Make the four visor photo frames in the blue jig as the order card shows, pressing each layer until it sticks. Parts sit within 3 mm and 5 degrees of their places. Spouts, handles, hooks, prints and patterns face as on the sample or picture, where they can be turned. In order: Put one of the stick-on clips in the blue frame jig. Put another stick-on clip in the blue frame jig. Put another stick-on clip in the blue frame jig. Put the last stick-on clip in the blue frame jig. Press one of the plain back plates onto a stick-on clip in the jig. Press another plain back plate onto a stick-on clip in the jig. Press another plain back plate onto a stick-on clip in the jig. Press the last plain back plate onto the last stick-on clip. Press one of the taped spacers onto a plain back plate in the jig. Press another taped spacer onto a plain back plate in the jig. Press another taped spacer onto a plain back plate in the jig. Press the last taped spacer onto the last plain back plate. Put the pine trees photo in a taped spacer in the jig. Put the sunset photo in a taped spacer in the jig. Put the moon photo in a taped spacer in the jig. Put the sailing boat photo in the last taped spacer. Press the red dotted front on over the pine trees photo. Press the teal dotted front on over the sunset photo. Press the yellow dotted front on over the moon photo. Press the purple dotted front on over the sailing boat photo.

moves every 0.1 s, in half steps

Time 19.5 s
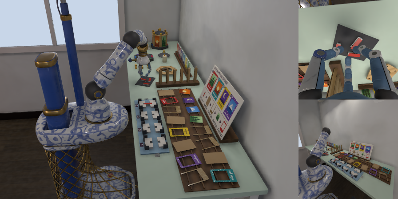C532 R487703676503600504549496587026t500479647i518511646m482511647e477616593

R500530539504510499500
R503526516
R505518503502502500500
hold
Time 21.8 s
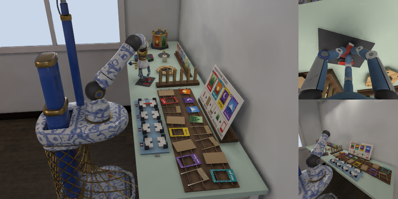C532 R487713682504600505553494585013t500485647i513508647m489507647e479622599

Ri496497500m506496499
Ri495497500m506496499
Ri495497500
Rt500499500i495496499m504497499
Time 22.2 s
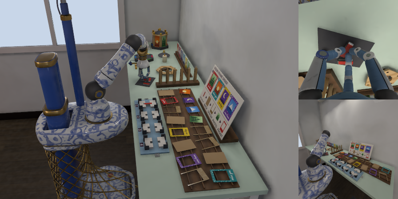C532 R487713682504600505553494585007t500483646i508506647m494505647e479622599

Rt500501500i497498498m503497498
Rt500505499i493495496m507495496
Rt500506498i492495495m508495495
Rm508495495
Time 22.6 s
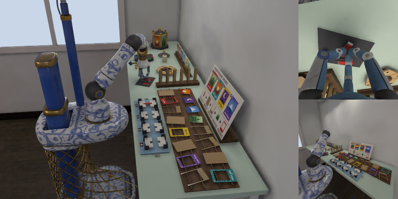C532 R487713682504600505553494585003t500486645i507504647m495504647e479622599

hold
Rt500503499
hold
hold
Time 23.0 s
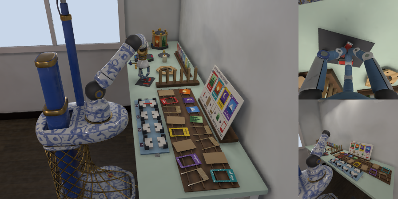C532 R487713682503600505553494585003t500486645i507504647m495504647e479622599

hold
hold
hold
R504498497
R503486495
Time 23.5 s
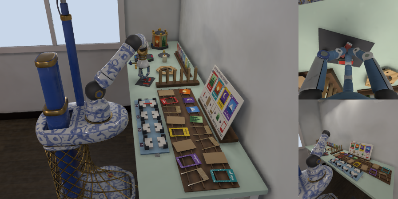C532 R487712682503600505553494585003t500486646i507503646m495503646e479622599

R503468485500498500500
R504454471498496500500
R507456447496492501500m508496496
R511468424495488503500
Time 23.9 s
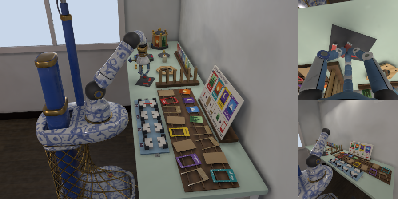C532 R487704675503600503549495587003t500485646i507503646m495503646e477616593

R514484401491484504500e497474458
R517496384489480504500e496474450
R518502374488478502500e491474447
R518502370488478502500
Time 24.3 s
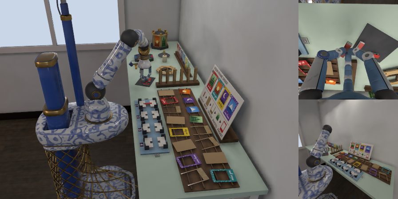C532 R490702651502600497536502593003t500485646i507503646m495503647e476608578

R516502370486480503500
R516504372486480503500
R516504372486478501500
R516502372486478501500e461474461
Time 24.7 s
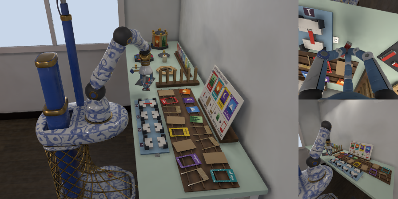C532 R493703625503599488522511597003t500485646i507503646m495503647e468601564

R516502372488478501500e456474464
R516502372488480501500e447474470
R516502370487480499500
R516502370487478499500
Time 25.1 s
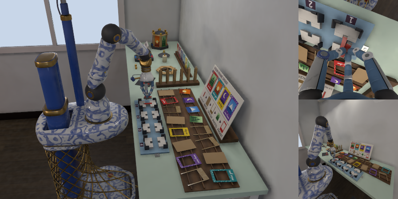C532 R496703598507598481507519598003t500485646i507503646m495503647e456595555

R516502372487478499500
R513504377487480499500
R512506391489482496500
R511508408489486498500
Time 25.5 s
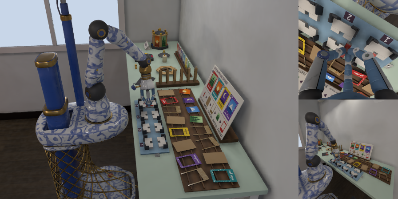C532 R498703575511596475494526596003t500485646i507503646m495503647e441591557

R509514435491490498500
R510522459496492499500
R506520480
R505516493
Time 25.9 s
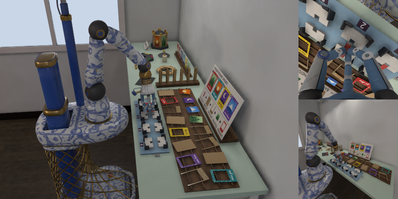C532 R499707567513595473490529595003t500485646i507503646m495503647e441591556

hold
hold
hold
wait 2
R504504499
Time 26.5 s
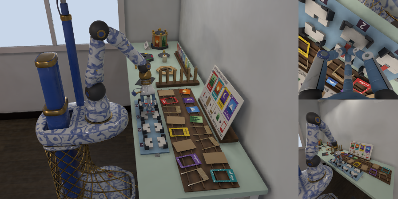C532 R499707567513595472490529595003t500485646i507503646m495503647e442591555

hold
R504502499500500500500
hold
hold
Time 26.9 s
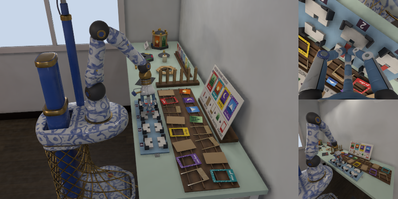C532 R499707567513595472490529595003t500485646i507503646m495503647e442591555

R502508500502500500500
R500512500504498499500
R502514500
R502512500502500502500
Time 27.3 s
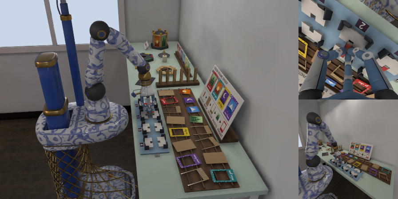C532 R498709568514596474490528596003t500485646i507503646m495503647e442591554

R502508500
R500504498499500504500
R502504498499500513500
R506506499499502516500e536510476
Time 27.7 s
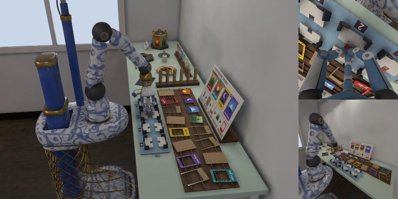C532 R498710568508596473488527595003t500485646i507503646m495502647e446592552

R506506501502502512500
R505504503505500505500
R502504502513500501500
R504504497519500502500
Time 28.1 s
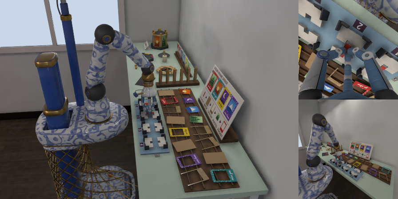C532 R498710568504598479488521597003t500484646i507502646m495502646e449593547

R503508495521500502500
R505510495521500502500
R505510497515500503500
R505510497509500502500
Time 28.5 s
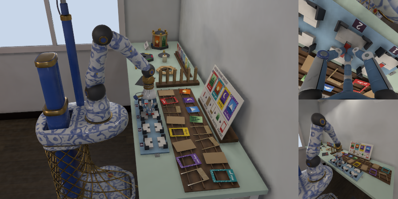C532 R498711567502600490488510599003t500484647i507502646m495501646e447593544

hold
R504506499502500500500
hold
hold
R504502499m507497496
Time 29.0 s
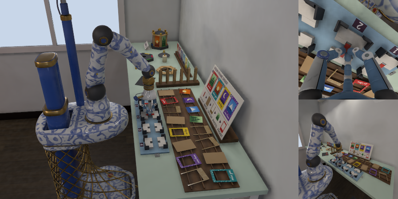C532 R498712567503600492488509599003t500484647i507502646m495501646e448594543

R504500499t500504498i496500497m503500497
Rt500500499i503504499m495504499
Rt500498500i508506500m490507500
Ri508506501
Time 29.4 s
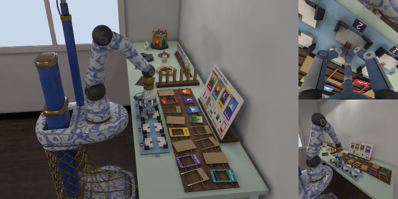C532 R498712567503600492488509599008t500484646i509505645m491504645e447594543

hold
hold
Ri503502501
R504502497i503502501
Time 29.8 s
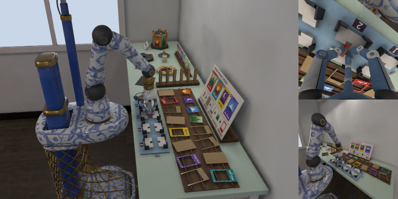C532 R498711567503600492488509599018t500482646i514508646m485508646e447594543

R505496497i503502501
R504486501i503502501
R507472513502506500500i501500500
R508464529502512500500t500497500i502501500m497502500
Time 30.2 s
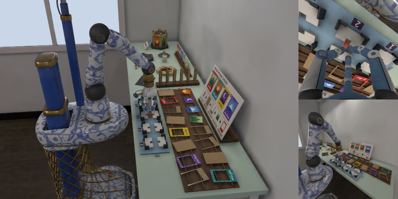C532 R499707569503600492491508599020t500482646i517510647m485509646e443592546

R506470556502524502500t500496500i502501500m496502500
R503482581502538502500
R504494607504550501500
R506500625506558501500
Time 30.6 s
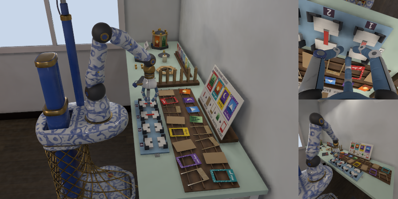C532 R498703588500600493519506598027t500479646i518511647m481510646e446592550

R506502634506562501500
R504502636506564499500
R502504636505564497500
R502502636507564496500
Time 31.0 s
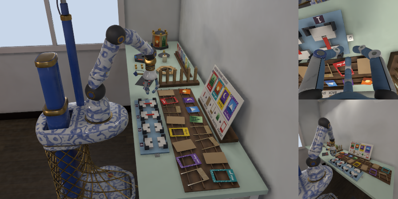C532 R499703617499600497561503579027t500478646i519511647m481511646e461597556

R502502638507564496500e554532583
R504502636505564495500e548536592
R504502636505564495500e538540604
R502502638505564495500e528544615
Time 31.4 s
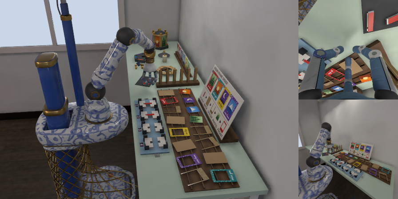C532 R499702646501600500590499544027t500478646i519511647m481511646e471604572

R504502638505564495500e519552621
R506504634503562493500e508558625
R504508618503554493500
R502514598503546495500
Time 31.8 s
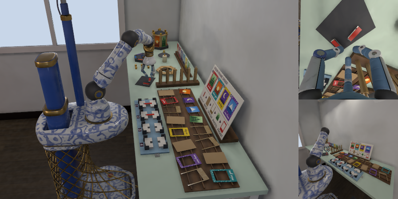C532 R498703673504600500600496504027t500478646i519511647m481511646e475614593

R504522567503532495500
R506528540501520496500
R506526517502510498500
R505520503
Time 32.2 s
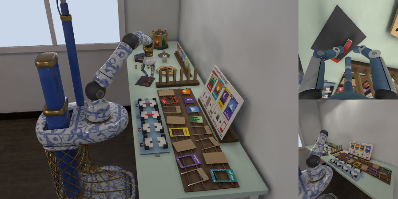C532 R499708681506600500599494490027t500478646i519511647m481511646e474621602

hold
hold
hold
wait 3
R503502495
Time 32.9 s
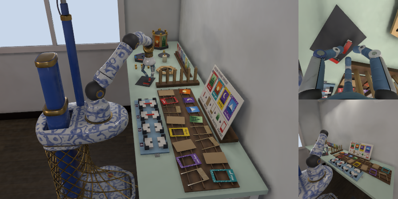C532 R499708681506600500599494490027t500478646i519511647m481511646e475621602

hold
hold
hold
R502506498
R503512495
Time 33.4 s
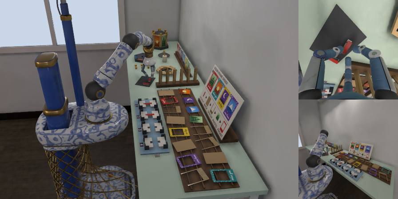C532 R499709680506600500599494490027t500478646i519511647m481511646e475621602

R503520493
R505526493500502500500
R505524495
R503516495
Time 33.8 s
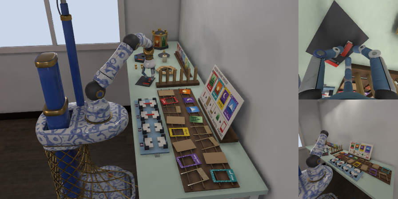C532 R499713680506600500599494490027t500478646i519511647m481511646e475622603

R501508496
hold
hold
Rt500505500i495497500m504498500
hold
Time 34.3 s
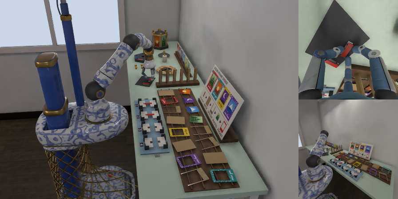C532 R499713680506600500599494490023t500481647i517510647m483510646e475622603

Rt500505500
Rt500505500i495497500m504498500
Rt500505500i495497500m504498500
Rt500499500i495497500m504498500
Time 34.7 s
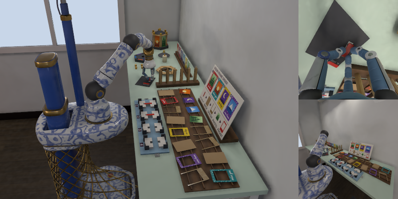C532 R499713680507600500599494490014t500485647i512508647m487508647e475622603

Ri494496499m504497500
Ri494496499m504497500
Ri494496499m504497500
Rm505497500
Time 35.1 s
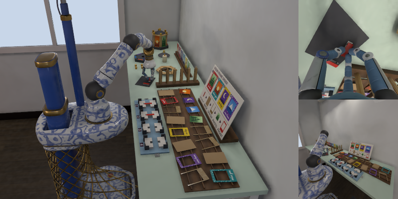C532 R499713680507600500599493490009t500483647i507505647m491506647e475622603

Rt500501500m505497500
Ri497497499m505496499
Rt500504499i495496497m505497497
Rt500506497i492494494m507495494
Rt500507497i490494494m508495494
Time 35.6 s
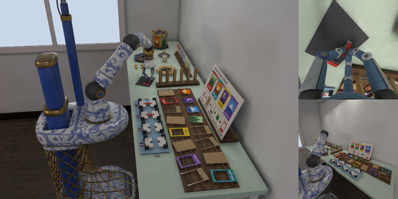C532 R499713680507600500599493490004t500485646i506504647m493504647e475622603

Ri491494495m508495495
hold
hold
R501490494500500502500
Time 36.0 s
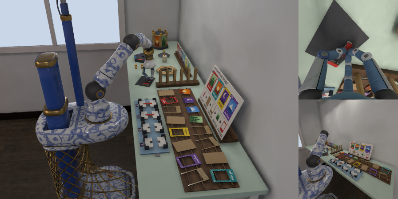C532 R499713680507600500599493490003t500486646i505504647m493504647e475622603

R499474488
R499458478499502504500
R499452465499504504500
R500454449499508506500
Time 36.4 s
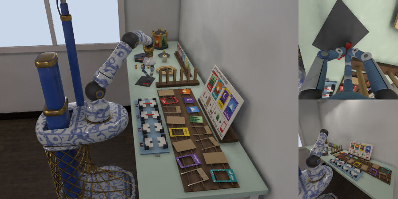C532 R499705676505600500599495488002t500486646i505503647m493503646e474617599

R498458431500512508500e489468466
R498464413500518510500e486462454
R499470396498522511500e476458446
R500476382498526511500e467454441
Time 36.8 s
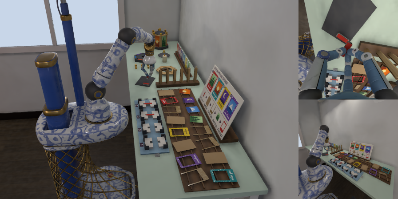C532 R497697659499600500597501477002t500486646i505503647m493503646e470607585

R502482373500530510500e459456439
R504488364500534510500
R505494358501536512500
R506498352501538512500
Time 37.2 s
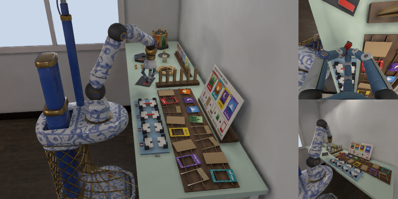C532 R497694632493600502589507455002t500486646i505503647m493503646e459597569

R507502347500540510500
R509506347502542510500
R511510348502544510500
R513514348504544509500
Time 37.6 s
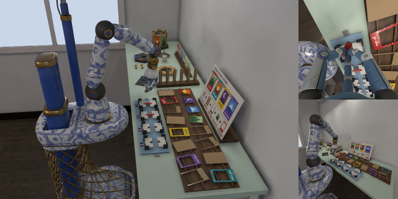C532 R498694602488599507572514432002t500486646i505503647m493503646e447592560

R511516348504544509500
R512518350504542509500
R512522354504540507500
R513526358504538507500
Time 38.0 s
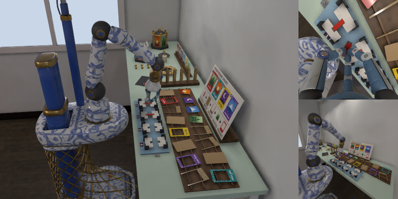C532 R500698571485598515547521414002t500486646i505503647m493503646e445592555

R512526365506536507500
R513526375505534505500
R511528385505530505500
R510528400503526504500
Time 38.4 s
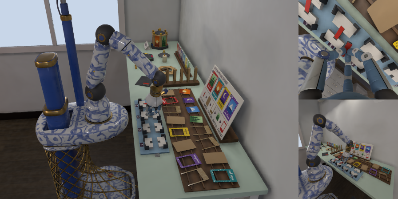C532 R501702546486596524524527407002t500486646i505503647m493503646e451594546

R511528414502522502500
R508526433500518502500e496502482
R506522450500514502500
R504514473
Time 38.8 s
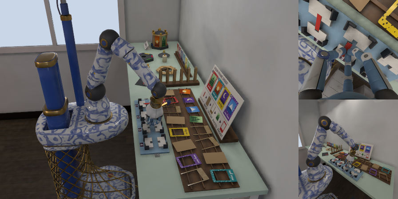C532 R502707532488595527511529405002t500486646i505503647m493503646e456598538

hold
R504502497
hold
R504502497498500500500
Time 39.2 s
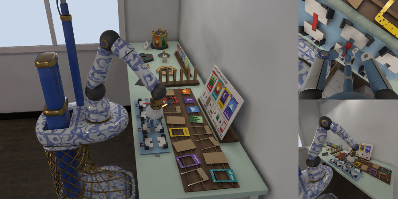C532 R502707531488596527510528405002t500486646i505503647m493503646e456598538

R508504500491500498500
R511506502485500497500
R508506500487500497500
R506506499
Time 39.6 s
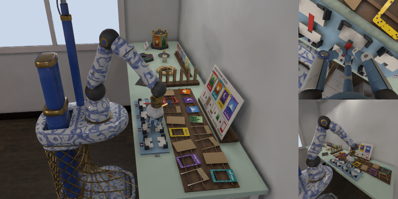C532 R503708531490598520510521403002t500486646i505503647m493503646e455597540

R504508497
R504510499
R506508499
R508506498501500496500
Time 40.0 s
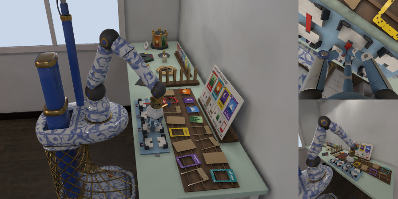C532 R503709531490598519510520403002t500486646i505503647m493503646e456597540

R505506497502502489500
R501506496501502484500
R501504494
R503502493495500495500
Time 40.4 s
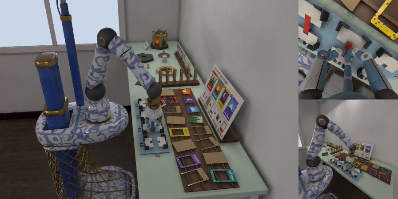C532 R503710531499598520511520403002t500485646i505502647m493503646e453596541

R503504495487500499500
R502506500481500498500
R500508502479500498500
R500510502479500498500
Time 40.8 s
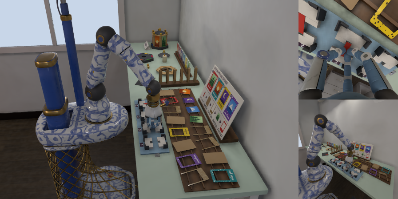C532 R503710531501600509512509401003t500484647i505501647m493502646e451595544

R502510500485500499500
R504510499492500500500
hold
hold
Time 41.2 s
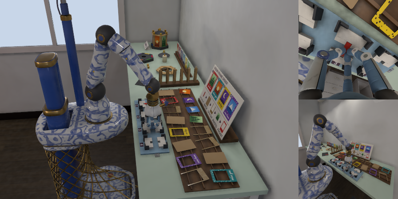C532 R503712531501600502512502401003t500484647i505501647m493502646e451594546

hold
R504502497t500506498i494498496m506499497
R504500497t500502499i501502499m500502499
Rt500499500i508506500m494506500
Rt500497500i510507500m492506500
